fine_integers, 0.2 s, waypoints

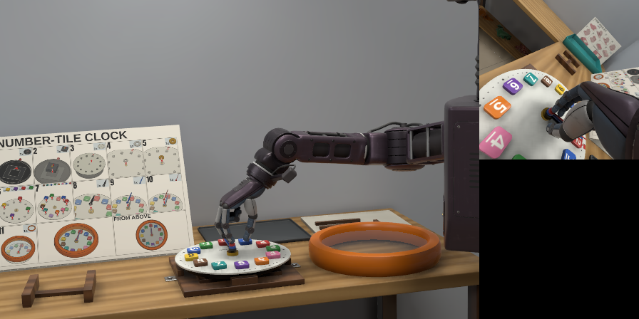R 557 -157 852, 2 2 -100, 81 59 2, 18, tips 13 23 104, 19 53 105, 6 55 105, -8 34 55, -18 33 50. Base. Camera -86 1244 1276, 40 -90 -17, -91 -40 -4
55653,-15702,85236,14161,27981,367,1837,1300,2337,10436,1918,5335,10537,567,5534,10514,-797,3363,5507,-1764,3331,4975,0,0,0

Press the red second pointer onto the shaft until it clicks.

55533,-15865,85788,14193,28065,40,2058,1294,2335,10437,2028,5793,10712,564,5484,10515,-802,3369,5464,-1748,3332,4982,17,14,2
